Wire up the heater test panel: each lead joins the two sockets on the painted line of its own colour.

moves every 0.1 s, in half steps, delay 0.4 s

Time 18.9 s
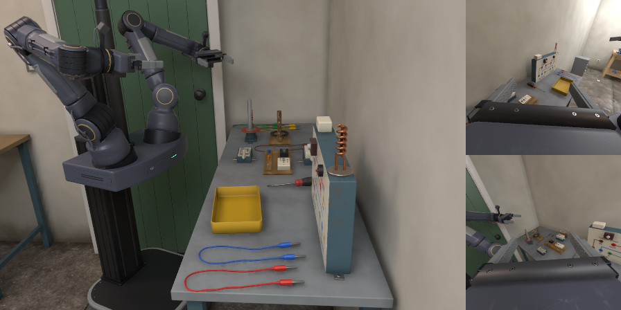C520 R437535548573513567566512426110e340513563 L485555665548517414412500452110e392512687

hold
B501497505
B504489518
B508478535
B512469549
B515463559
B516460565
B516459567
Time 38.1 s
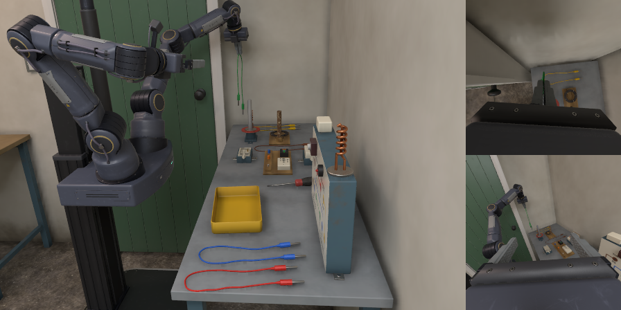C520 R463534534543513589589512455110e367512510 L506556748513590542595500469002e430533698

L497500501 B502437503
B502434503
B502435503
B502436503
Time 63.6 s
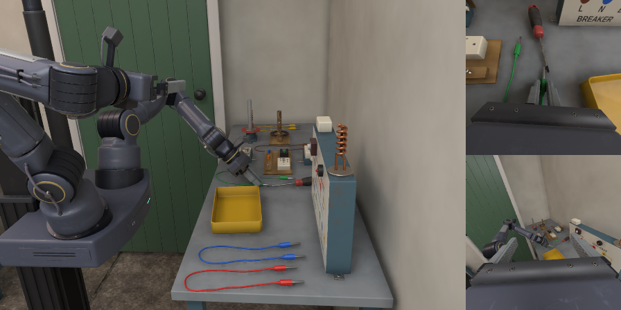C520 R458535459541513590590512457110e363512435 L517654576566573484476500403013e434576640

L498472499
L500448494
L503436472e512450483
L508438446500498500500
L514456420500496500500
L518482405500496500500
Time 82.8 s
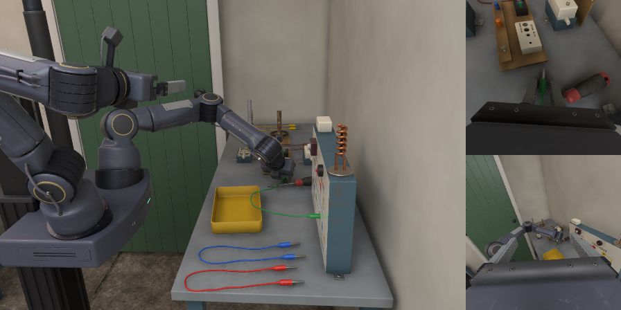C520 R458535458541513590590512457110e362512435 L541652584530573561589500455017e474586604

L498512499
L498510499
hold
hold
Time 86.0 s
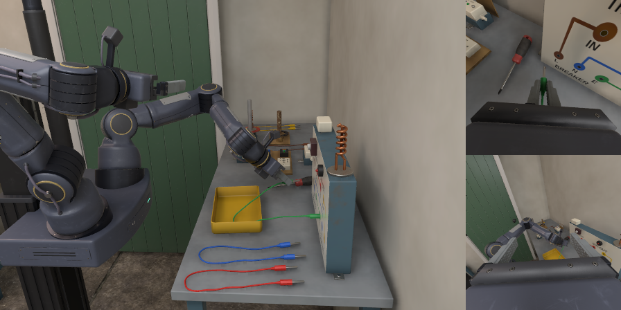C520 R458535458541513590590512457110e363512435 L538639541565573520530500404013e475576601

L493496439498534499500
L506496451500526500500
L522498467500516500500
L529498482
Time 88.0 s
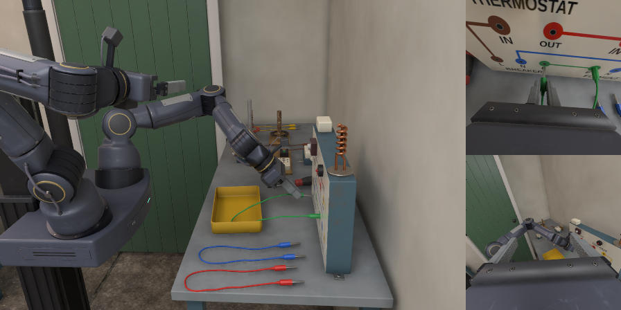C520 R458535458541513590590512457110e363512435 L543638518568573492489500401013e478577595

L513498500
L506498500
hold
hold
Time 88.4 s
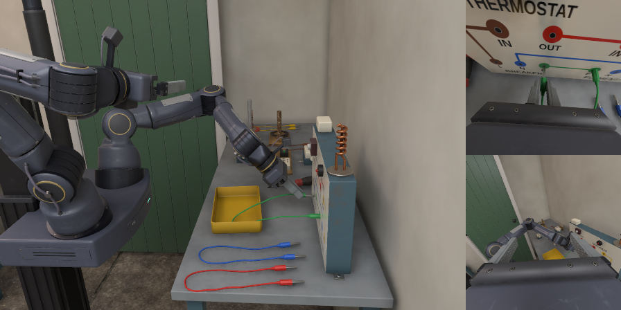C520 R458535458541513590590512457110e363512435 L545638518568573492488500401013e478577594

L509500499499500497500
L520500498499500496500
L525500496500500494500
L531500496499500491500
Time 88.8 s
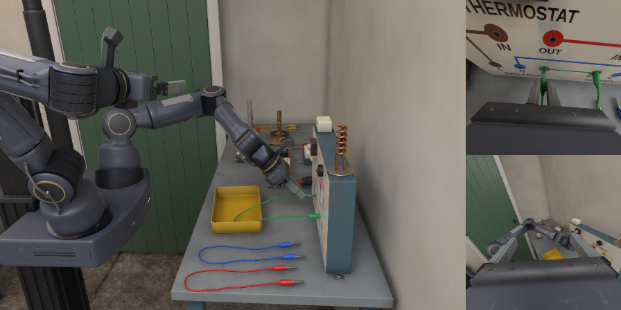C520 R458535458541513590590512457110e363512435 L547638518568573492488500401013e478578594

L535500495499500491500
L533500496499500491500
L528500497
L518498498
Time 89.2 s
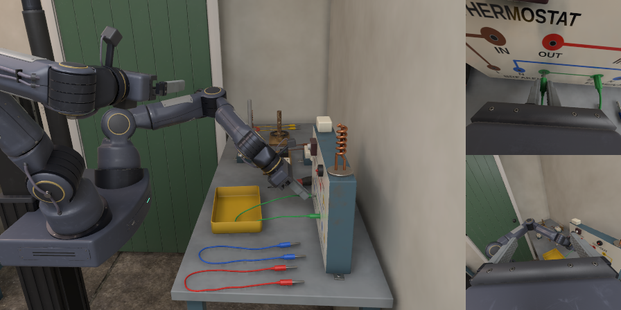C520 R458535459541513590590512457110e363512435 L550638517570571492488500401013e479579592

Le500510500
hold
hold
L510498497499502502500
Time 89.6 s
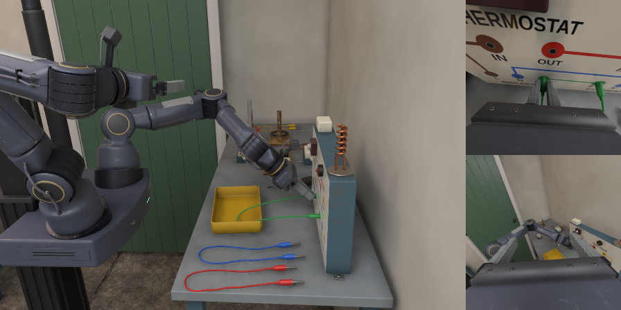C520 R457535459541513590590512457110e363512435 L553639517572569492489500401013e480580591

L503496497501502504500
L499496497500500506500
L494496498498500506500
L492496497499502504500
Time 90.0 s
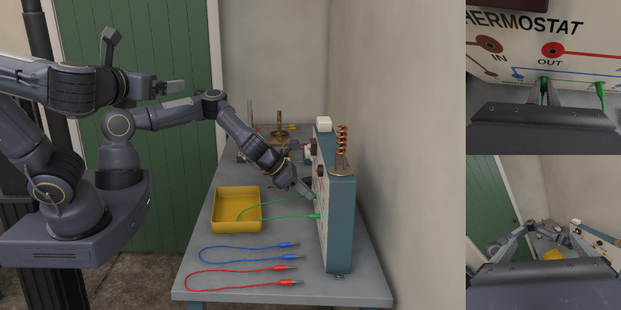C520 R458534459541513590590512457110e363513435 L553639517571570492489500401013e480580591

hold
hold
hold
L494496498499502502515
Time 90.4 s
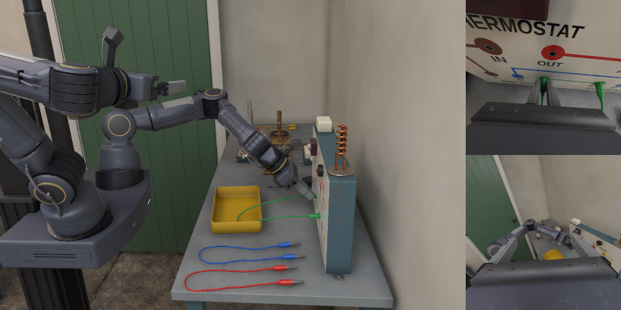C520 R458535458541513590590512457110e363513435 L553639517568573492489500401013e480579591

hold
hold
hold
hold
hold
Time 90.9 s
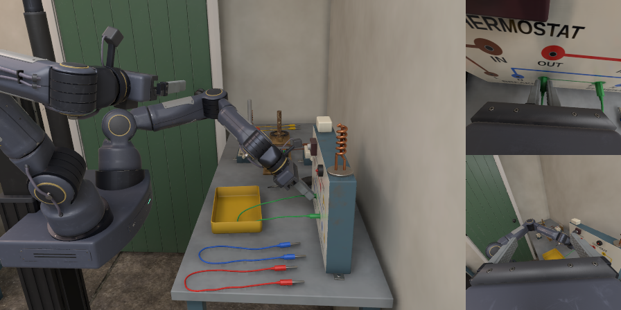C520 R458535458541513590590512457110e362513435 L552638517568573492488500401021e480579591

L497498501
L496496501
L484482503
L468470500
L452466480
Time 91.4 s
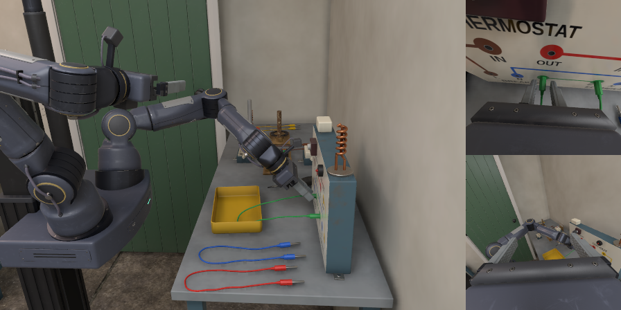C520 R458535458541513590590512457110e362513435 L552638517568573492488500401028e479579591

L443472451
L443486426500502500500e515500455
L447500412500504500503
L450508409
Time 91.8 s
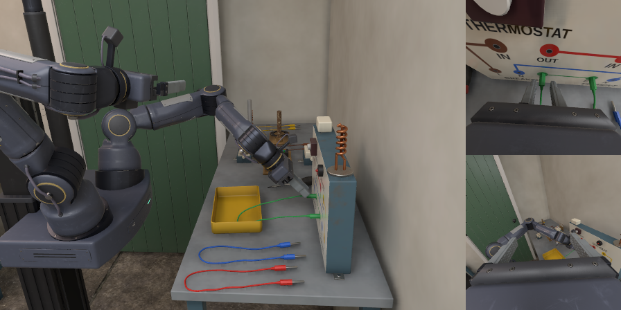C520 R458535458541513590590512457110e362513435 L546633515568573492488500401028e479575592

L452510412500502500500
L455508415
L460506425500502500500
L469504443500504500500
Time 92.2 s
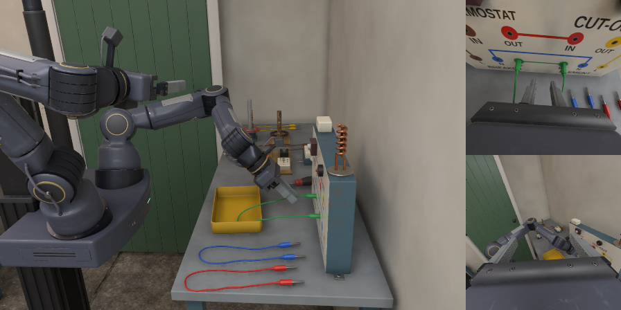C520 R458535458541513590590512457110e363512435 L535633497568573490486500401028e482576579

L479502463
L489500484
hold
hold
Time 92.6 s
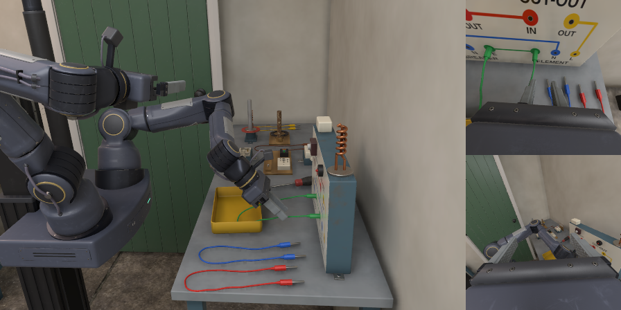C520 R458535458541513590590512457110e363512435 L526634481567573489484500401031e484577564

hold
L500500500500492500500e501510485
L503500499500482500496
L501504496500474500500
L503506497500470500494
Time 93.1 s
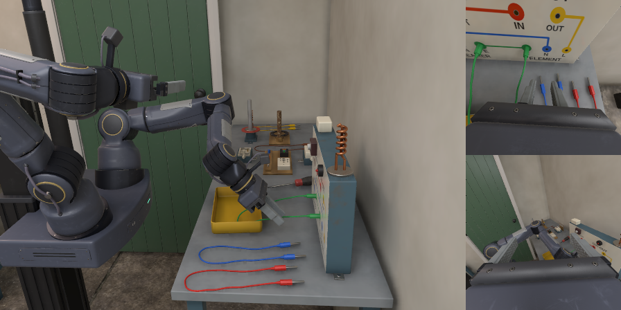C520 R458535458541513590590512457110e363512435 L525635479567573489484500401031e484577562

L503522497500474500500
L503538499500480500500
L504556501
L503566503
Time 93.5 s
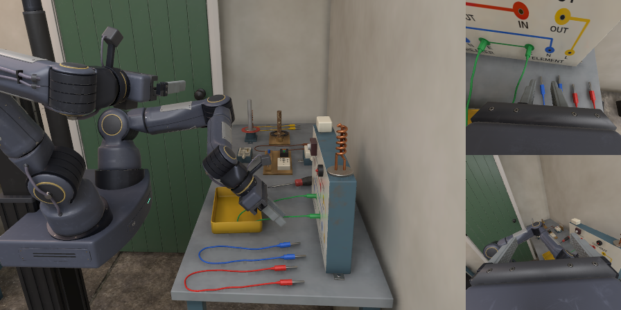C520 R458535458541513590590512457110e362513435 L526635478568573499498500400028e484579554

L501562503
L501544503
L499524502
hold
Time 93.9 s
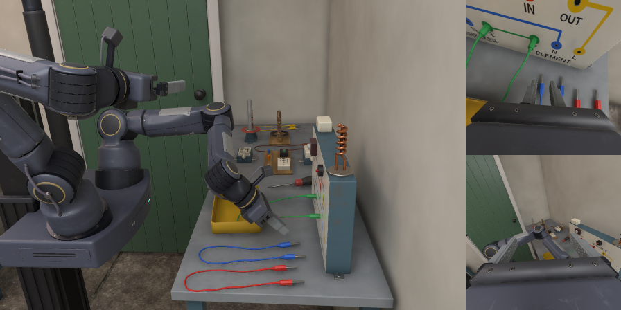C520 R458535458541513590590512457110e362513435 L527646477567573507510500401025e483585549

hold
L499498502500500500475
hold
L497498501
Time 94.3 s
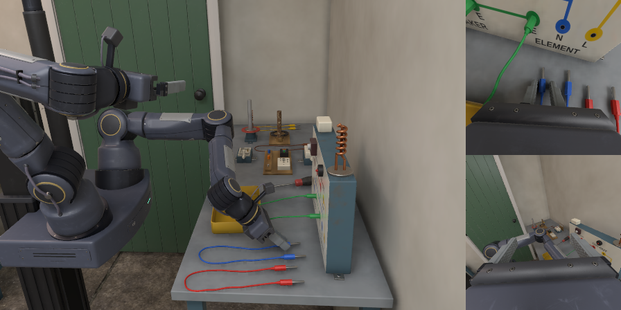C520 R458535458541513590590512457110e362513435 L528654477568573507510500401025e483589548

hold
hold
hold
hold
hold
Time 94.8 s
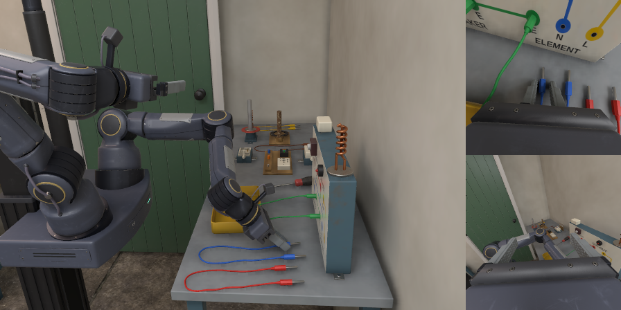C520 R458535458541513590590512457110e362513435 L527654477568573507510500401017e483589548

L499472502
L499442504
L500416506e502464513
L499410515e501458522
L506426544500504500500e503456554
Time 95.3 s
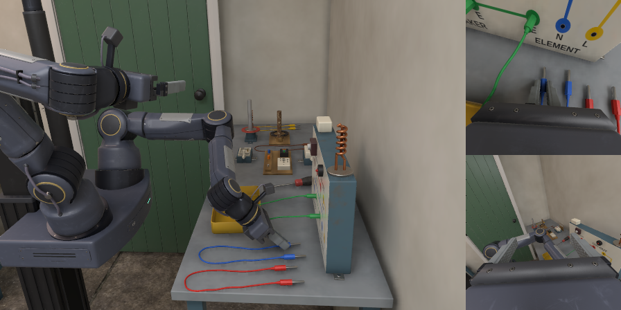C520 R458535458541513590590512457110e362513435 L528652477568573507510500401013e483588549

L510450575500508500500e503466590
L516474596500510500500
L515490604500512500500
L515498604500512500500
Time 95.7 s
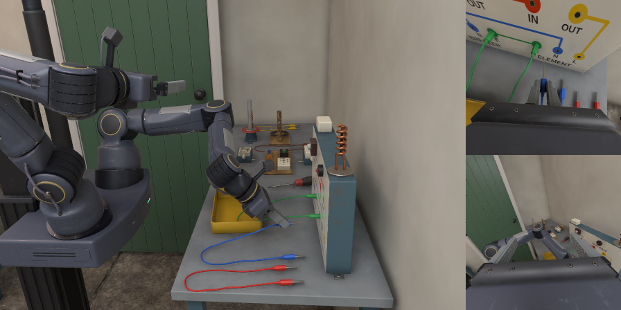C520 R458535458541513590590512457110e363512435 L528635482568573506509500400013e484578555

L515498604500512500500
L516498603500512500500e468492605
L516500603500512500500e461494603
L517504599500512500500e457498595
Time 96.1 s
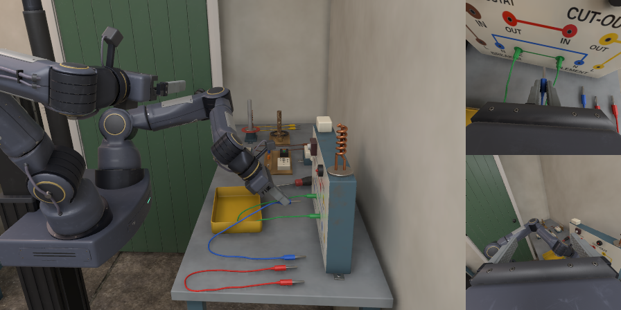C520 R458535458541513590590512457110e363512435 L532631503568573500500500400013e482574579

L522510590500510500500
L531526557500506500500
L537536517
L539526498
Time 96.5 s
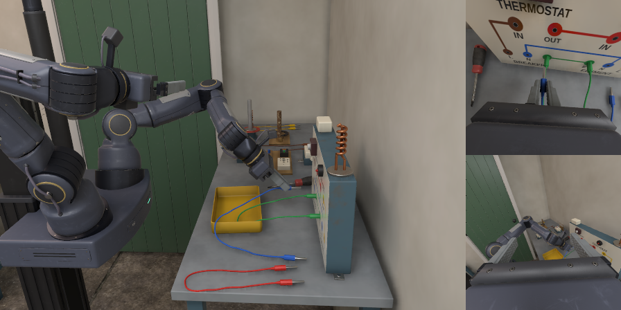C520 R458535458541513590590512457110e363513435 L535632525568573494491500400013e474572602

L532506494
L527498496
L524498498
L513498498
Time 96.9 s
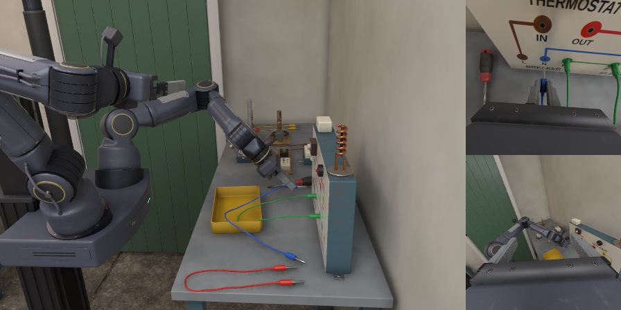C520 R458535458541513590590512457110e363512435 L543638532567574492488500401013e472576606

hold
hold
hold
hold
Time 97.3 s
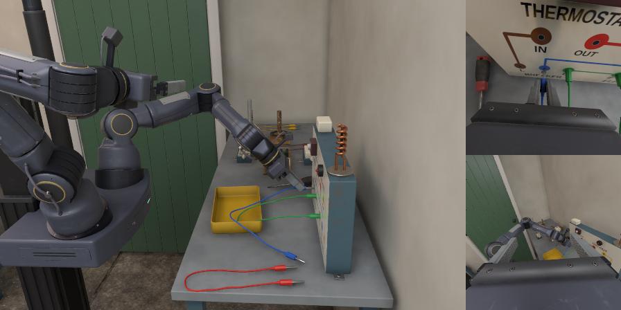C520 R458535458541513590590512457110e363512435 L548638532567574492489500401013e474576603

L509498499499500497500
L522498497499500496500
L527498496499500496500
L527498496499500496500
L527498496499502496500e504514493
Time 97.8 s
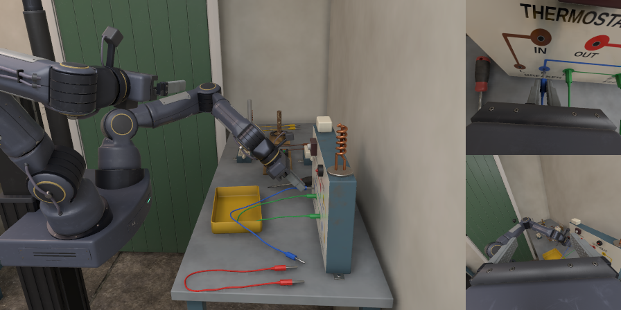C520 R458535458541513590590512457110e363512435 L549638531568573492489500401013e474577603

L528498497499502496500
L520498498499500496500
hold
hold
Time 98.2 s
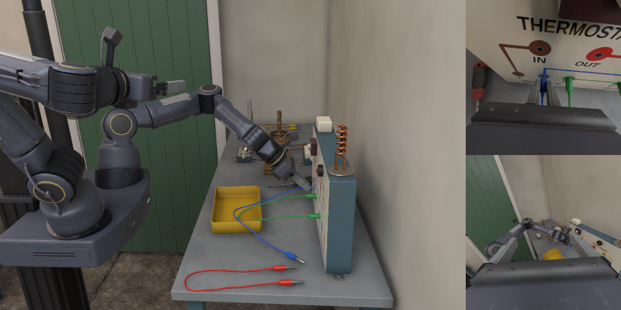C520 R458535458541513590590512457110e363513435 L554638531569572492488500401013e475578601

L504498499500500500500
L494498500499500502500
L492498499499500502500
hold
hold
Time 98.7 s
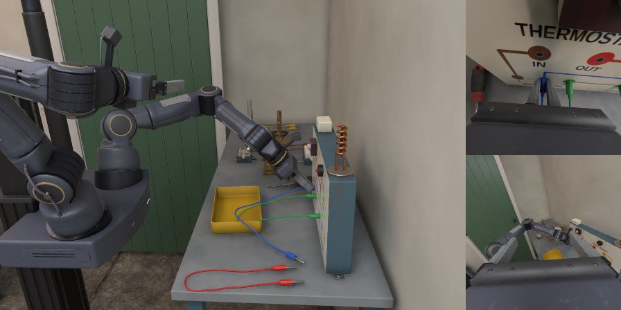C520 R458535459541513590590512457110e363513435 L555638531569572492488500401013e475578601

L494498500499500502515
hold
hold
hold
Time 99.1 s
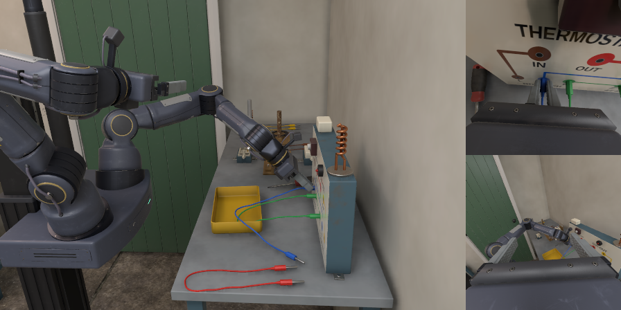C520 R458535458541513590590512457110e362513435 L555638531568573492489500401013e475578601

hold
L497498501
hold
hold
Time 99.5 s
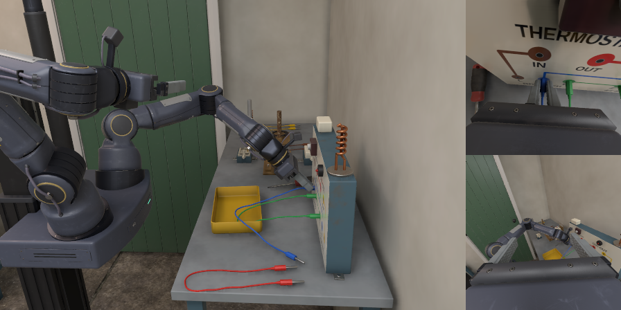C520 R458535458541513590590512457110e362513435 L554638531568573492489500401027e475578601

hold
L482482502
L465466497500502500505
L453462471501512498500
L451472439500522500511
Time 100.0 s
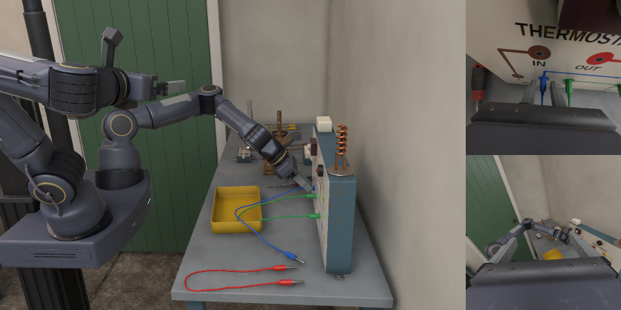C520 R458535458541513590590512457110e362513435 L554638531568573492489500401028e475578601

L454486411500530500500e512498477
L461498396500534500506e521512463
L461504390500536500500e524516453
L460504387500538500506e523516451
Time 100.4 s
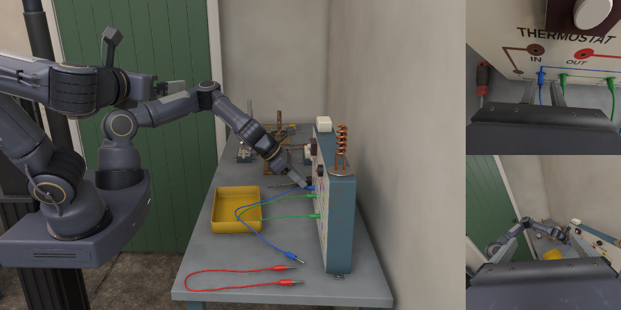C520 R458535458541513590590512457110e362513435 L547632526567573488483500402037e474573602

L461504392500536500500
L461504392500536500506
L461504390500538500500
L465508397498534499503e515522444
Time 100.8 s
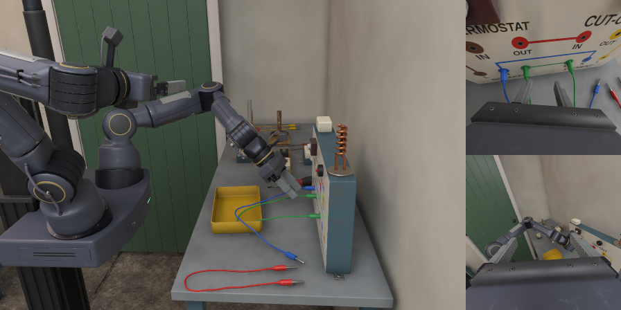C520 R458535458541513590590512457110e363512435 L538632504562573472458500409050e479575592

L471526410498528499500
L485542432500520500500
L496542461500512500500
L500536481
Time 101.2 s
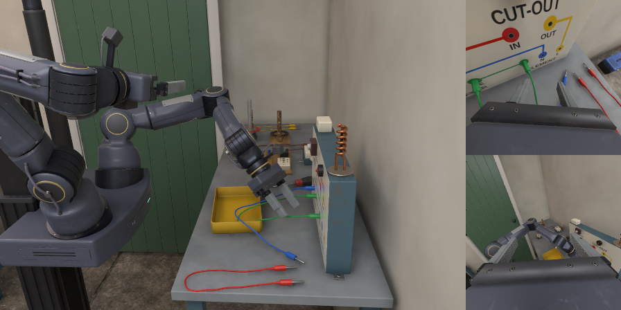C520 R458535458541513590590512457110e363512435 L530633479552573456435500424060e483578579

L501520496
hold
hold
L499496502
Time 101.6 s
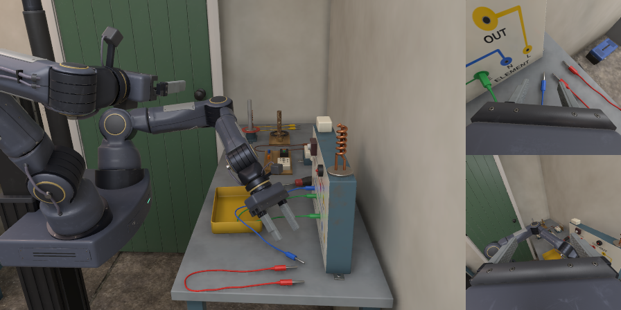C520 R458535458541513590590512457110e363512435 L528642466545573449425500433060e484584571

hold
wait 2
L499496502
hold
L499498502
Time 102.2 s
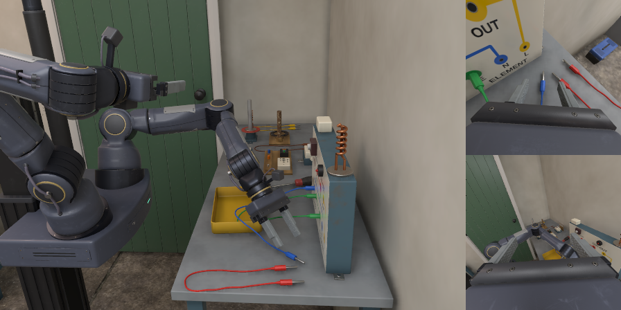C520 R458535458541513590590512457110e363512435 L528643466545573449425500433060e484585571

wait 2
L501508498500500500478
L502518494500500500465
L503524492
L502526494
L503528497
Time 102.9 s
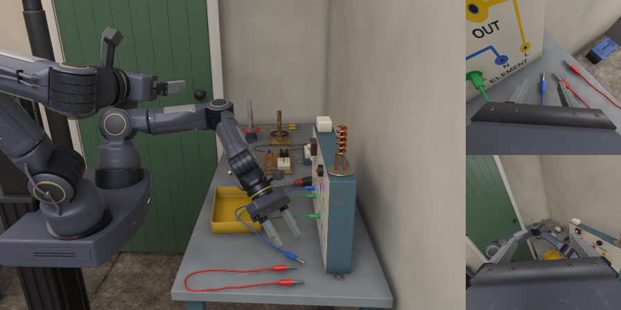C520 R458535458541513590590512457110e363512435 L528643466546573449425500433060e484585570

L503528499
L501518498
hold
hold
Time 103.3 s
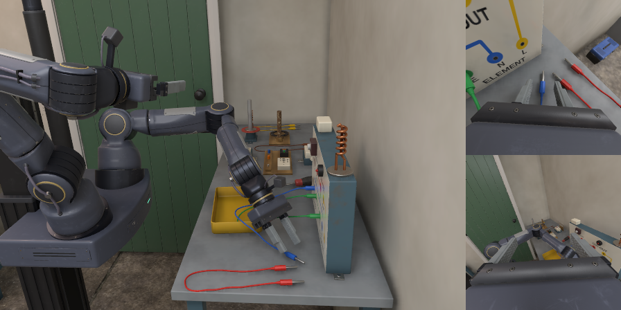C520 R458535458541513590590512457110e363512435 L529649464545573449425500433030e485589568

L497498503500500500489
hold
hold
L499498502
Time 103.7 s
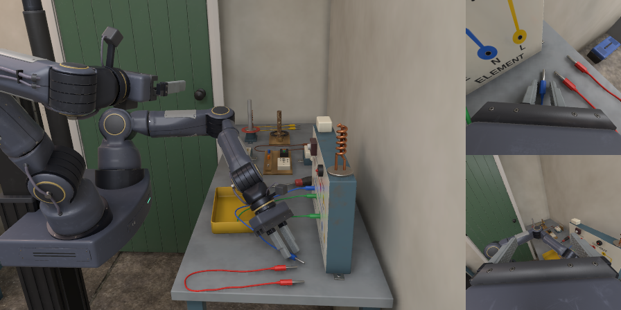C520 R458535458541513590590512457110e363512435 L530652464545573449425500433025e484590567

hold
hold
hold
hold
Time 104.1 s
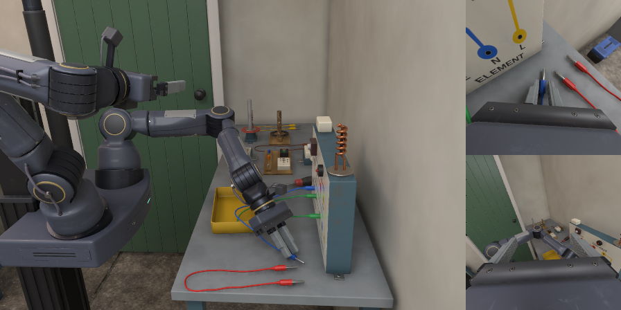C520 R458535458541513590590512457110e363512435 L530652464545573449425500433014e484590567

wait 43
L497506501
L497512501
L499510502
L499504502
hold
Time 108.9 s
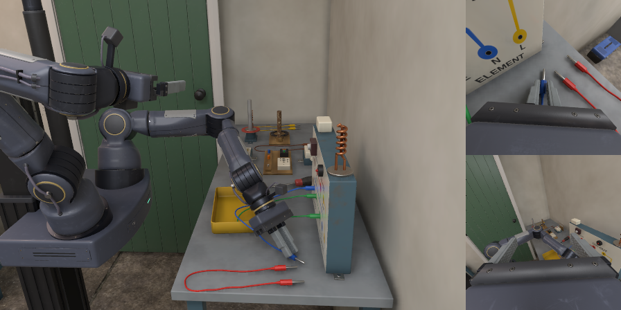C520 R458535458541513590590512457110e363512435 L530653464545573449425500433014e484590567

L499502502500500500493
L499502502500500500493
L499502502500500500493
hold
hold
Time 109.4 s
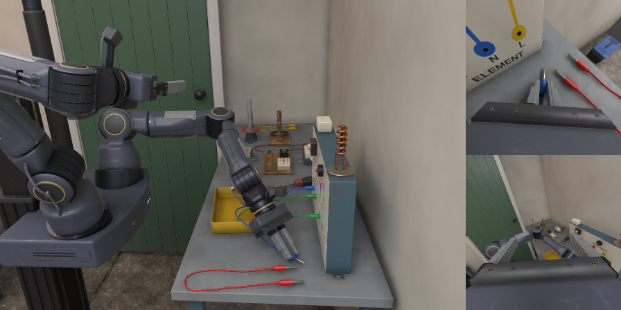C520 R458535458541513590590512457110e363512435 L530654464545573449425500433014e484591567

hold
L497478501e501492504
Re500502500 L499452502e501478504
L499434504500494500500e500468506
L499434510500486500500e500464500
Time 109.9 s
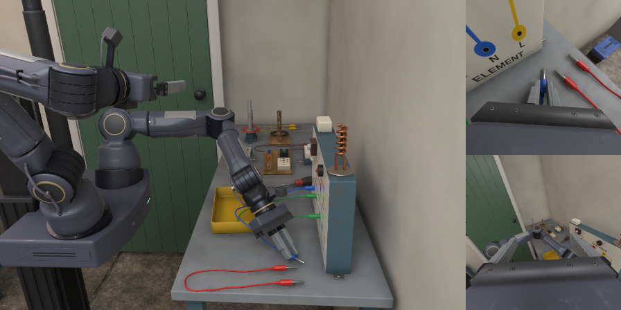C520 R458535458541513590590512457110e363512435 L530654464545573449425500433013e484591567

L500458513500476500500e499470497
L503476516500470500500e499480489
L504486518500468500500e500492487
L504492518501466498500
